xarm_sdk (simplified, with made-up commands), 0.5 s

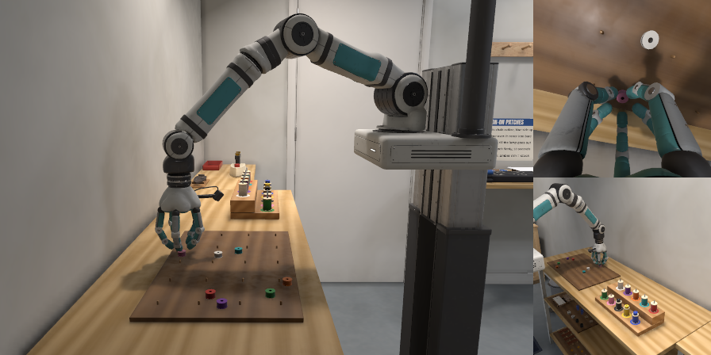R 663 189 45, 0 0 -100, 61 79 0, 33, tips 0 -24 147, 23 -8 147, 15 20 146, -14 20 147, -23 -8 147. Base. Camera 455 1190 396, -1 -98 -18, -100 1 1
arm.set_servo_cartesian([663.5, 188.5, 44.8, -179.8, 0.0, 142.4])
arm.set_gripper_position(178)
arm.move_thumb(0.0, -24.3, 146.9)
arm.move_index(23.2, -7.6, 147.0)
arm.move_middle(14.6, 20.1, 146.3)
arm.move_ring(-14.4, 19.9, 146.9)
arm.move_little(-23.4, -7.8, 146.7)
base.move(0.0, 0.0, 0.0)

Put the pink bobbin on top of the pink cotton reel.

arm.set_servo_cartesian([662.0, 188.2, 25.1, -179.8, 0.0, 142.4])
arm.set_gripper_position(99)
arm.move_thumb(0.0, -15.2, 147.0)
arm.move_index(14.7, -4.9, 147.2)
arm.move_middle(10.1, 14.1, 147.1)
arm.move_ring(-9.1, 13.0, 147.1)
arm.move_little(-16.4, -5.2, 146.9)
base.move(0.0, 0.2, 0.0)
